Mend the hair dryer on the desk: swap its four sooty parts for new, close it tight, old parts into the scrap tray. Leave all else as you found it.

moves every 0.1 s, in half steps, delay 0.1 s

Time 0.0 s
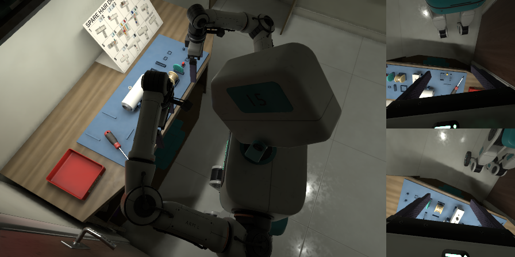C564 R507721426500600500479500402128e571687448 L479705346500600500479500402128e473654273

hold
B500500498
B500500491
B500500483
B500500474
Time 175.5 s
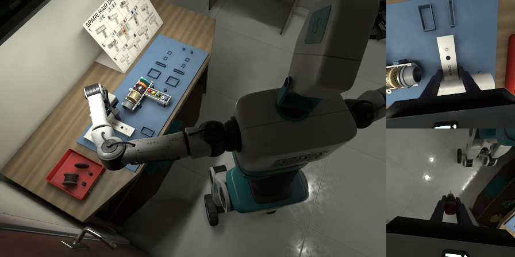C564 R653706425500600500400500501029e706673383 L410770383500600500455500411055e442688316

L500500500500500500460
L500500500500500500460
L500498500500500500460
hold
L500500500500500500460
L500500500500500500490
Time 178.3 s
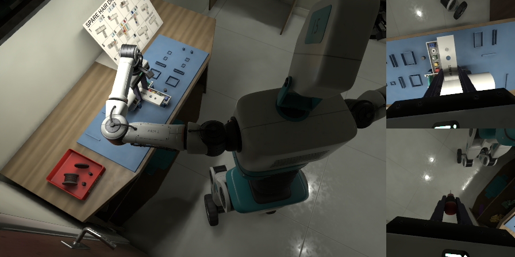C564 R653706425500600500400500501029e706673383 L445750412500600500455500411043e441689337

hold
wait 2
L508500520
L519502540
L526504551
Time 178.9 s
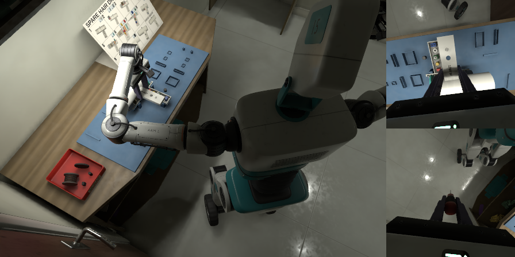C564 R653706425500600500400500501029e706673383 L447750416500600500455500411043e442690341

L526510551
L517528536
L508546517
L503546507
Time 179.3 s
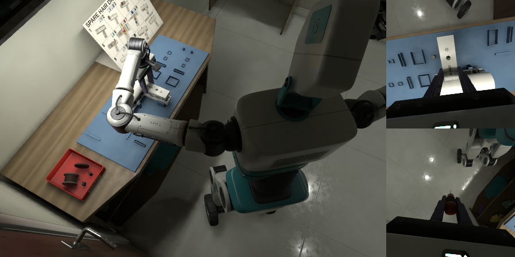C564 R653706425500600500400500501029e706673383 L450756424500600500455500411043e444692349

L502534501
L501518498
hold
hold
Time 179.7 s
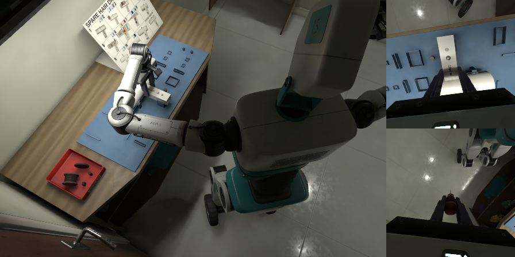C564 R653706425500600500400500501029e706673383 L451761424500600500455500411043e444693349

hold
L499500502
hold
L501502503
L502504501
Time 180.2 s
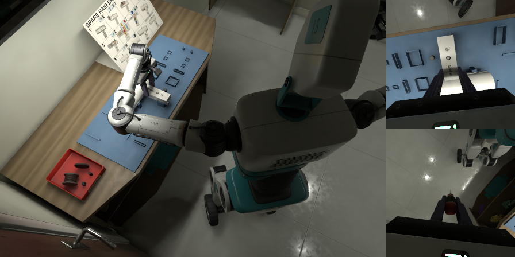C564 R653706425500600500400500501029e706673383 L451761424500600500455500411043e444693349

L500508500
L500508500
L500508500
hold
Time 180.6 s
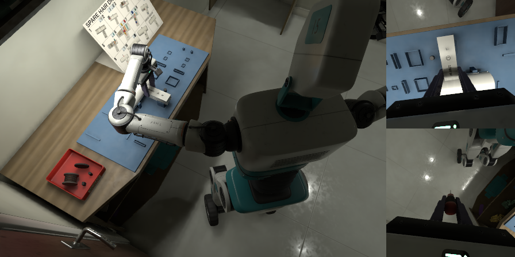C564 R653706425500600500400500501029e706673383 L451762424499600499455499411043e444694350

L500504500
hold
L500500500500500500500
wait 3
L500500500500500500514
L500500500500500500508
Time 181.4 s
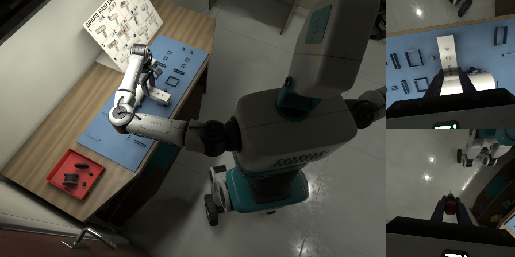C564 R653706425500600500400500501029e706673383 L451762424499600499455499411043e444694350

hold
hold
hold
hold
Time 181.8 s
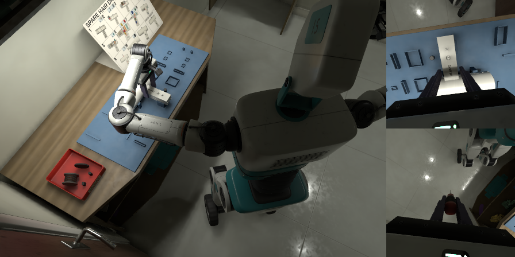C564 R653706425500600500400500501029e706673383 L451762424499600499455499411051e444694350

hold
hold
R474500499500498500500 L502476501501502498500
R444502501500496500500 L509452501501500496500
R418504500500492500500 L538438504502496489500
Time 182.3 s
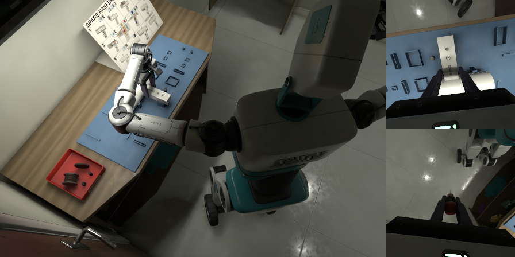C564 R649706425500600500400500500029e703671387 L451758424500600500455500411051e444692350

R399504499500490500500 L571440509502492482500
R389504500500490500500e442454560 L599460514501486474500
R384506501501492503500e434454559 L619486518500484468500
R382504502501492503500e425458558 L626500518498484467500
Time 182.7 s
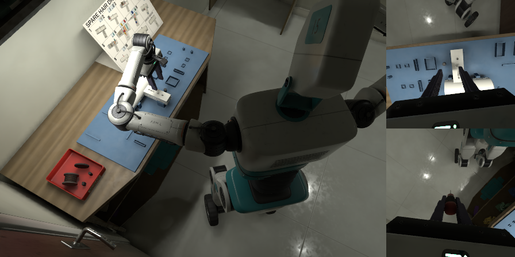C564 R627708425501600500400501493029e691661400 L468748426515599502463507407051e445692353

R382504500499490502500e414464560 L627500516498484467500
R382504500501490503500e411468553 L627500516498484467500
R384506501501490503500e405472547 L626500518499484466500
R388506501501490503500e405478540 L629498517498486464500
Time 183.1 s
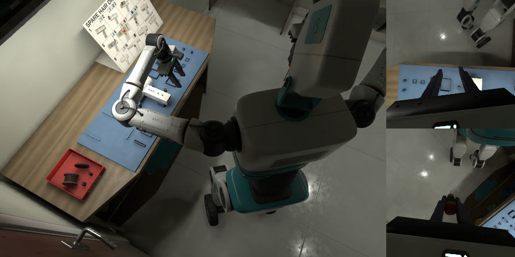C564 R601709425501600500401501486029e671654412 L496748430538593503476513404051e447695358

R395504501501492503500e408484532 L626498518496486466500
R417502502501494503500e425490522 L626498518494486467500
R440502500502494501500e445494513 L624496517495486465500
R467500502e472496505 L624494517495486465500
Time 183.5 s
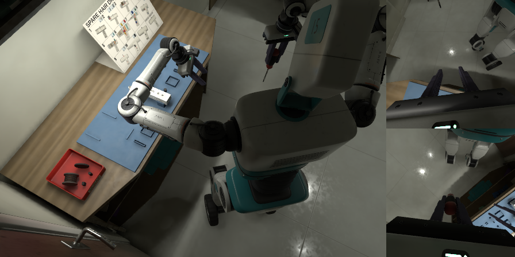C564 R581710425501600500402501481029e654651417 L524748434559581505490513401051e451701364

L624494517494488467500
L625496519492488466500
L622496520492488466500
L617496516492490468500e538538533
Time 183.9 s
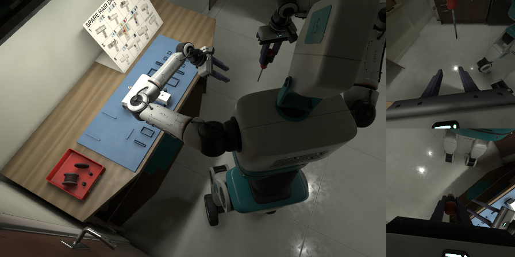C564 R579710425500600500402500480029e653651417 L551747437577564507502508400051e458710372

L608494515493490471500
L588496513492492476500
L563498511495494482500
L533500505498498489500
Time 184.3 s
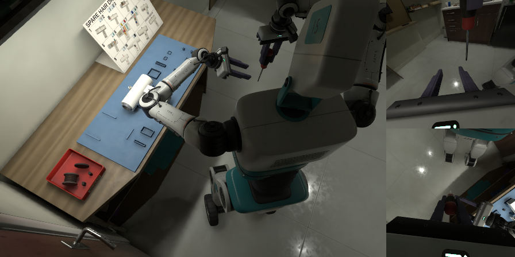C564 R579710425500600500402500480029e653651417 L572746440587548508509500400051e466717377

hold
hold
hold
B501500502
